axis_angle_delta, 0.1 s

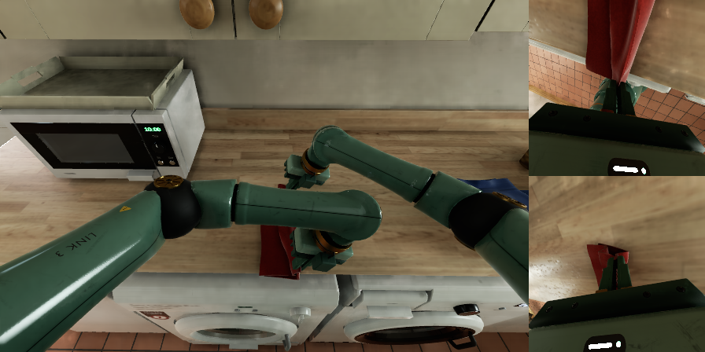R 557 -81 964, 19 33 -93, 3 -94 -33, 5. L 325 -79 965, -1 33 -94, -1 -94 -33, 4. Base. Head 0 46. Camera 121 0 1462, 70 0 -72, 0 -100 0

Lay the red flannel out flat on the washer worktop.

right position: -0.2 -1.3 -1.7; rotation: 0.95 -0.30 0.00 1.6; gripper: 0.0
left position: -0.2 -1.3 -1.6; rotation: 1.00 0.02 0.00 1.5; gripper: 0.0
base: 0.0 0.0 0.0
